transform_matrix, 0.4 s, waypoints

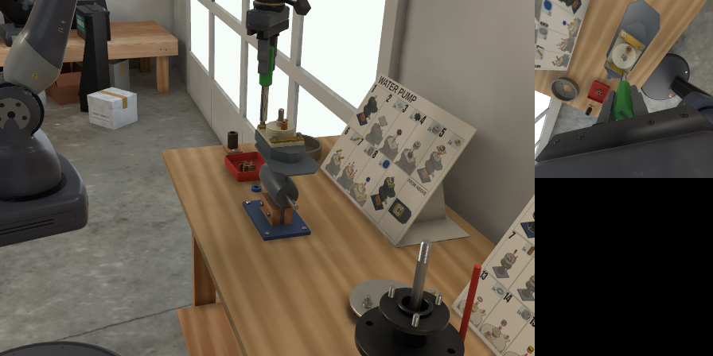R 552 -125 353, -1 0 -100, -82 -58 0, 25. Base. Camera -101 -1210 700, 47 77 -43, 86 -51 4
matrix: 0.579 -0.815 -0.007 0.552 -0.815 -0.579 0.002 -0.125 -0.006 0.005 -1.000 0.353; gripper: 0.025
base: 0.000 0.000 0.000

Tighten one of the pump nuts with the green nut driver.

matrix: 1.000 -0.002 -0.015 0.553 -0.002 -1.000 0.000 -0.123 -0.015 0.000 -1.000 0.354; gripper: 0.000
